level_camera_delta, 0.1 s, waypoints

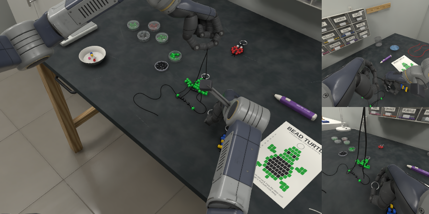R 111 692 585, -43 87 25, 51 0 86, 10, tips 18 28 107, 18 64 108, 6 44 68, -10 41 61, -21 41 55. L 89 500 618, 21 91 -36, -87 0 -49, 0, tips 17 -41 106, 21 -50 108, 6 -45 63, -10 -43 56, -22 -42 51. Camera 711, -3 75 66, 100 4 0

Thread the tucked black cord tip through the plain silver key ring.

R500500500500500500490t500502498i501495498m500500500r500501499l501500499 L499500500500500500501t501495498i499503498m500501501r500501500l500500500
